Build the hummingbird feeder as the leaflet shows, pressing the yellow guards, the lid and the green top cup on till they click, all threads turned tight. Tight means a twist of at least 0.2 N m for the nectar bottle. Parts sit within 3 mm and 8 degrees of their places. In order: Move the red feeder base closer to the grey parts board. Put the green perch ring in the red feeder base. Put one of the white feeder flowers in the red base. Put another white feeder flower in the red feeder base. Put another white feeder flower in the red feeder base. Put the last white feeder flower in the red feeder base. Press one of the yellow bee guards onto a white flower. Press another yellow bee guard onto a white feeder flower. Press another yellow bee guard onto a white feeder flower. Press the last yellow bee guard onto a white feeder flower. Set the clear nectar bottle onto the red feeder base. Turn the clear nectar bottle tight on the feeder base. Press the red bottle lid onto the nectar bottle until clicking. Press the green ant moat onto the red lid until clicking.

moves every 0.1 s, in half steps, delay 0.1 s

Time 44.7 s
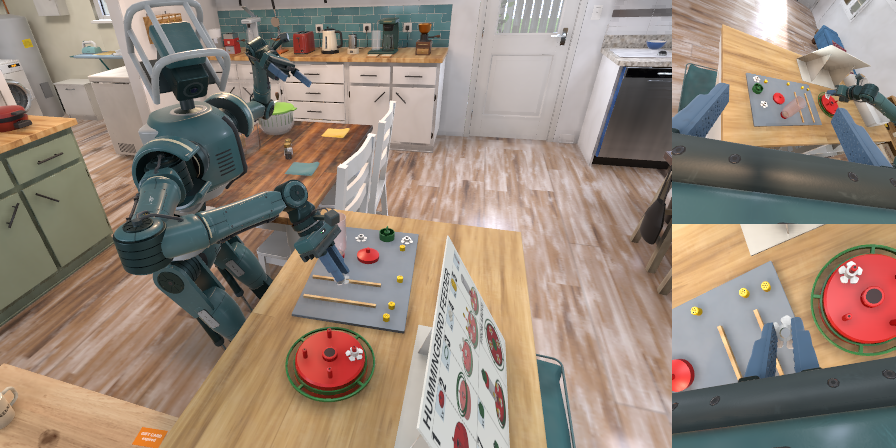C532 R492646423548584474454499411016e400597396 L466569583565539435445466424110e418609662

R448544433500502500500
R458536446
R476520469500502500500
hold
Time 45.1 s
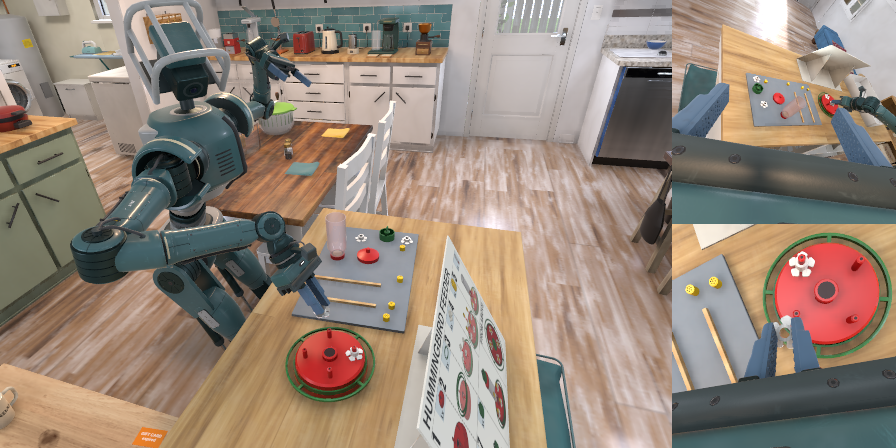C532 R482655409548583473453499412016e386598395 L466569583565539435445466424110e418608662

hold
R500500500
R502502497
R518506489
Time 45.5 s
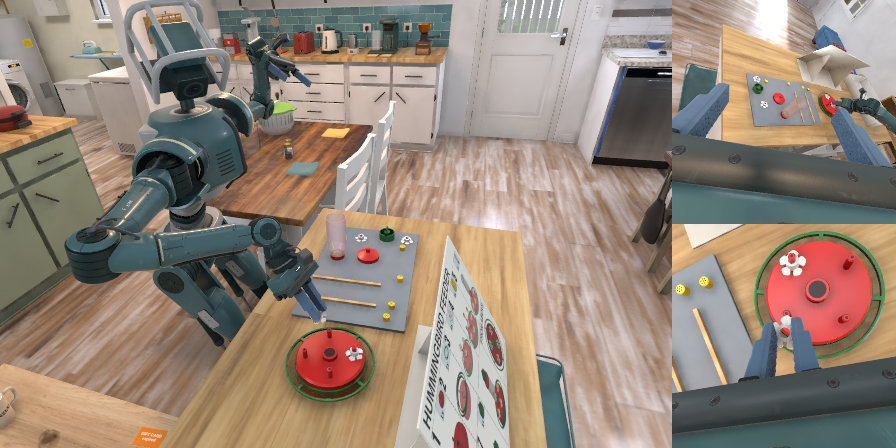C532 R482655409548583473453499412016e386598395 L466569583565539435445466424110e418608662

R533512480
R529518482
R516522489
R505522496
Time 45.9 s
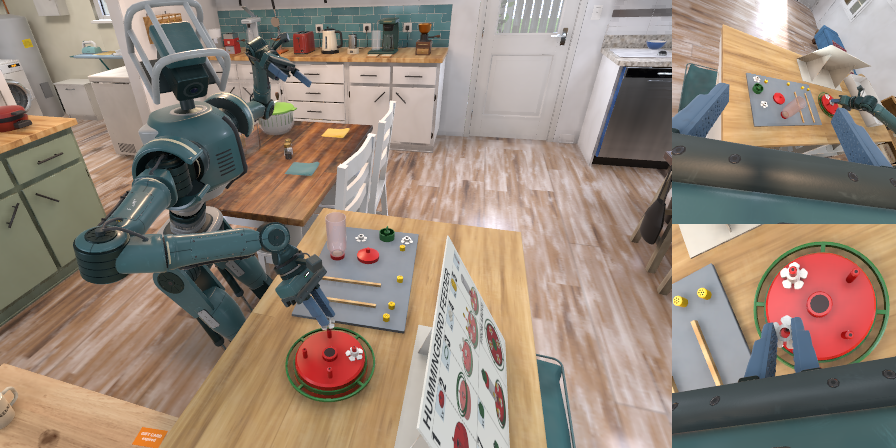C532 R487658406548584473453498412016e391598395 L466569583565539435445466424110e418608662

R501522498
R500522500
R500522500
R499524502
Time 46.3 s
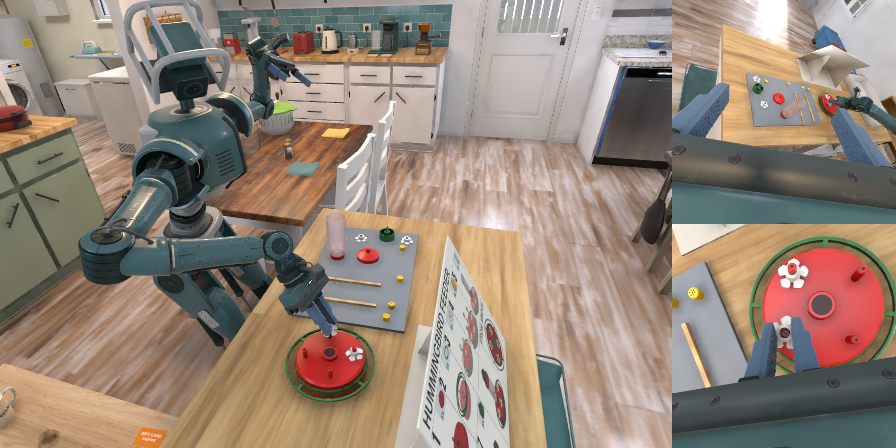C532 R487663405548583473453498412016e392599395 L466569583565539435445466424110e418608662

R499522502
R502512501
hold
R500500500502500501500
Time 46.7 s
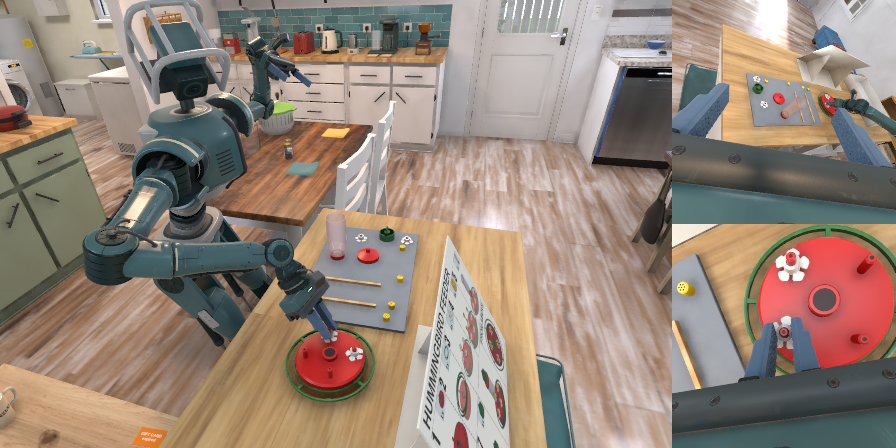C532 R487666405548583473453498412016e393599395 L466569583565539435445466424110e418608662

hold
hold
R500500500500500500515
hold
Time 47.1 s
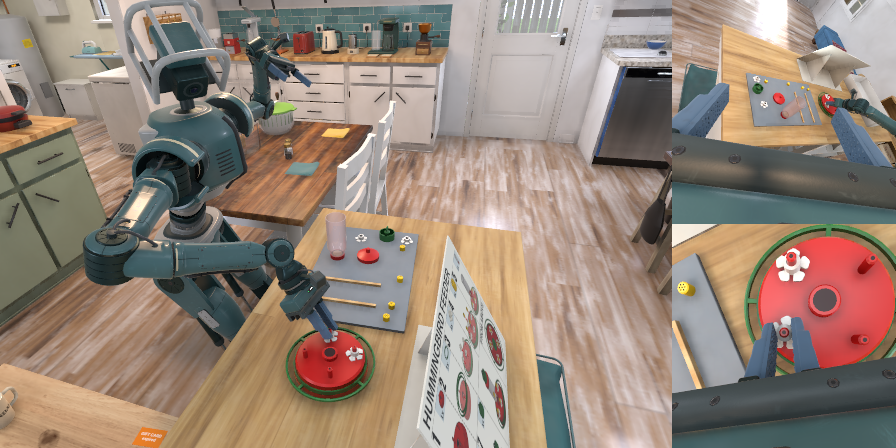C532 R487666405548584473453499412018e393599395 L466569583565539435445466424110e418608662

hold
hold
R500496500500500500504
R502474504
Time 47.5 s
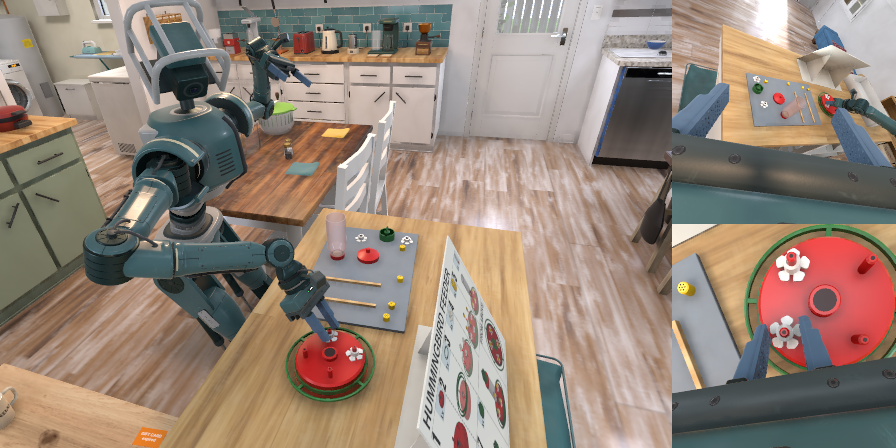C532 R487666405548584473453499412035e393599395 L466569583565539435445466424110e418608662

R509454512500498500500
R526462542500494503500
R545486577500490503500e572494505 Le500500500
R554500594501486506500e593492510
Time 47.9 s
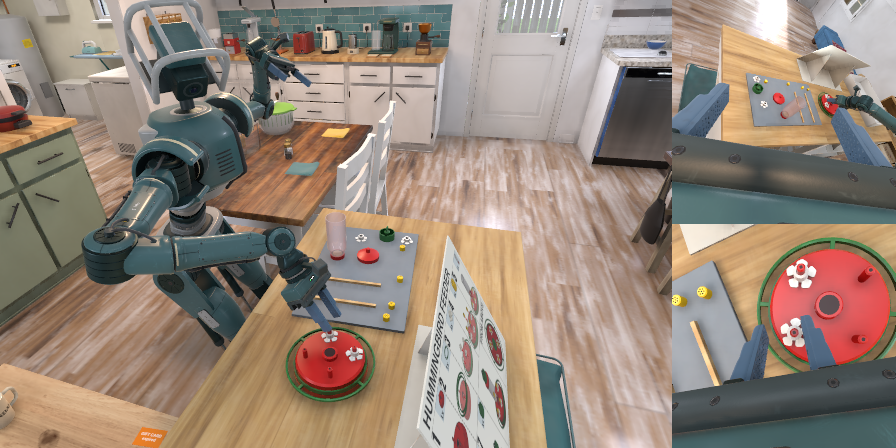C532 R491659412548584475456499410035e400598396 L465569583566539435445466424110e418608662

R557502594501486506500e595492517
R554506594502486504500e595498524
R554506594502486504500e593498530
R554506594502486504500e592500538
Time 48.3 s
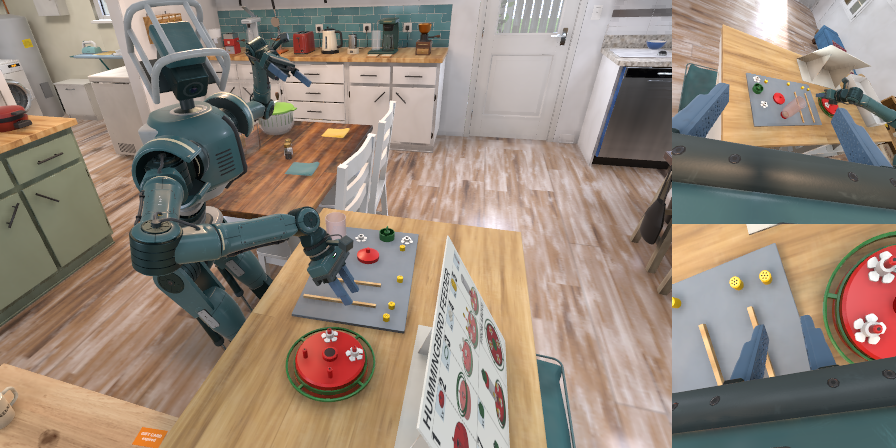C532 R503660432547586480465498406035e420597400 L466569583566539435445466424110e418608662

R556504595501488506500e592500545
R554504594501488506500e588500550
R556502595502486504500e582500555
R554504594500486503500e576502558
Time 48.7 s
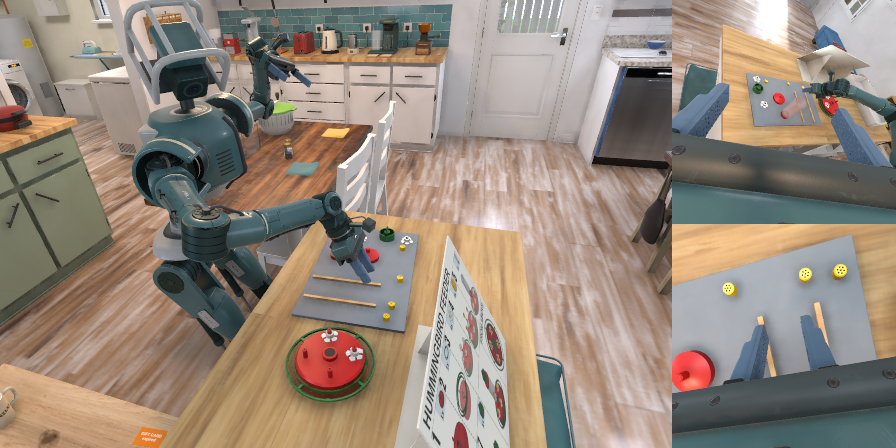C532 R515661452545588486474497403035e439597411 L466569583566539435445466424110e418608662

R556504595500486503500e573502566
R556504595502486504500
R556504595502486504500
R556504595502486504500
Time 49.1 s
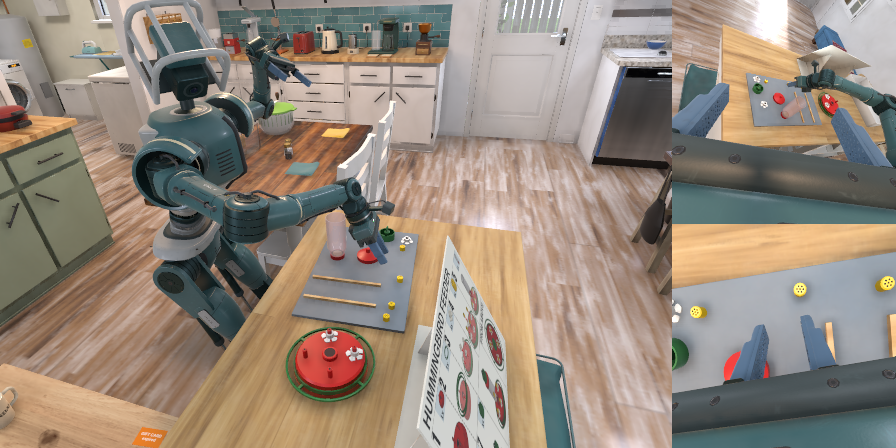C532 R527662473544590491484498401035e454598426 L466569583566539435445466424110e418608662

R554504594502486504500
R555502592500486503500
R555504592500486503500
R554504591502488504500
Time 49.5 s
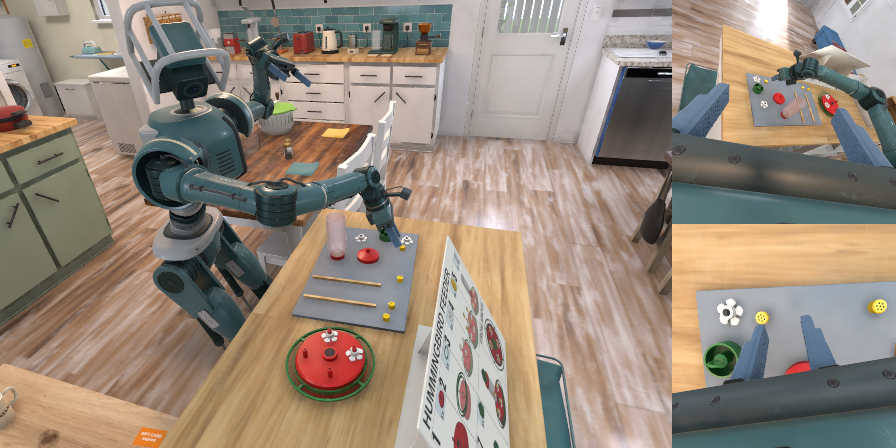C532 R539663493541591496494498400035e464601445 L466569583566539435445466424110e418608662

R547502581503490502500
R528500549500492500500
R511500516
hold
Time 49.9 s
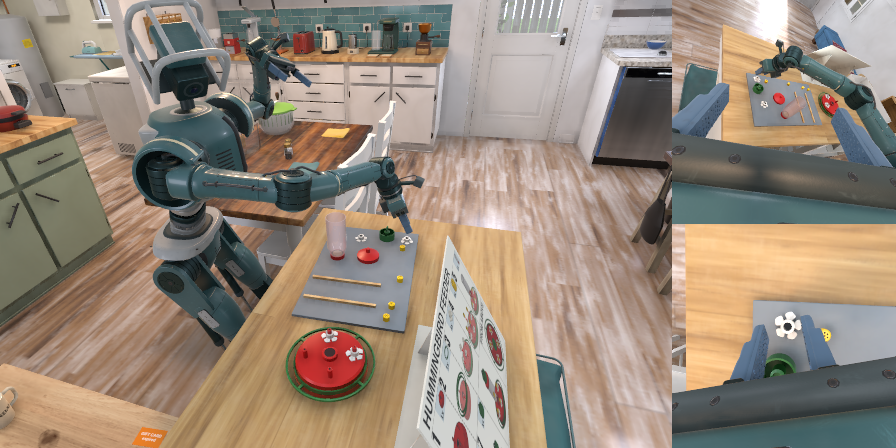C532 R546663507539592499501499400035e468602459 L466569584566539435445466424110e418608662

hold
hold
hold
R502522497
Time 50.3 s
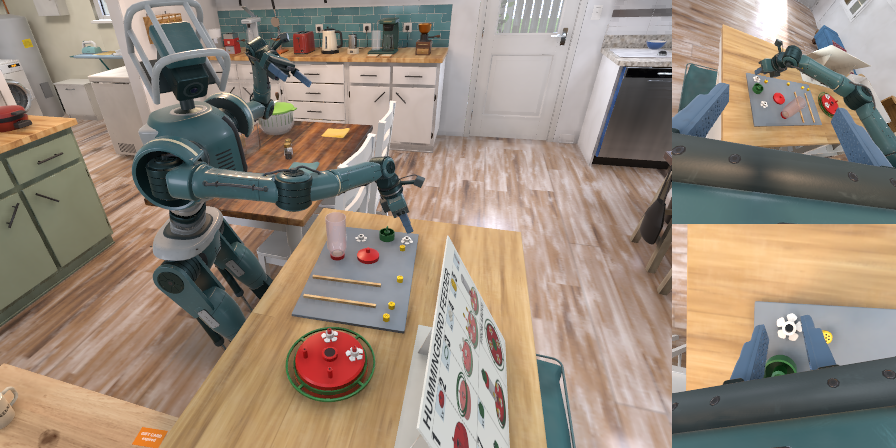C532 R546663506540592499501499400035e468602458 L466569583565539435445466424110e418608662

R504542495501500498500
R501548498
R500538500
R500524500
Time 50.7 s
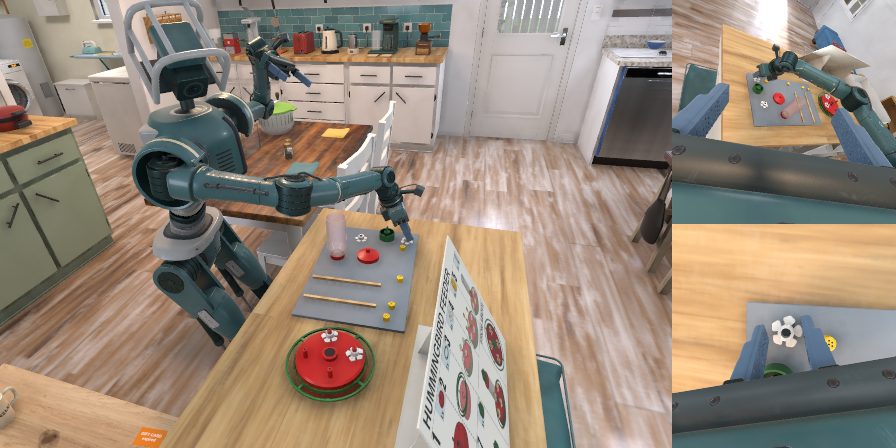C532 R547672506540592500501499400035e468607459 L466569583565539435445466424110e418608662

hold
hold
R500498500500500500464
hold
